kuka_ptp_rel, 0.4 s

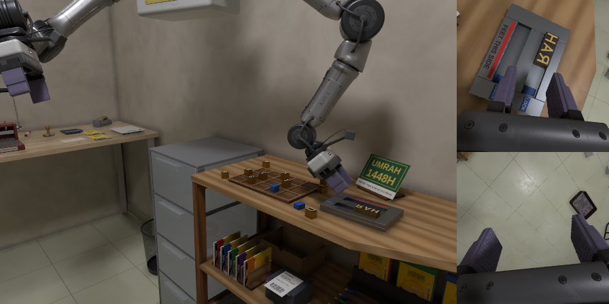R joints 46 21 -59 90 -120 82 -80, 518 -32 1203, 0 35 -94, 72 65 24, 94. L joints -25 57 -57 89 -9 -73 -11, 14 540 943, -2 71 -70, 100 3 1, 42. Torso joints 717. Camera 889 738 1260, -81 -53 -26, -55 84 0

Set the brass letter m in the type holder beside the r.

R: PTP_REL {A1 0.03, A2 -0.05, A3 0.00, A4 -0.07, A5 -0.01, A6 -0.02, A7 -0.02}
L: PTP_REL {A1 -1.77, A2 -7.71, A3 3.45, A4 5.38, A5 6.97, A6 -12.14, A7 5.77}
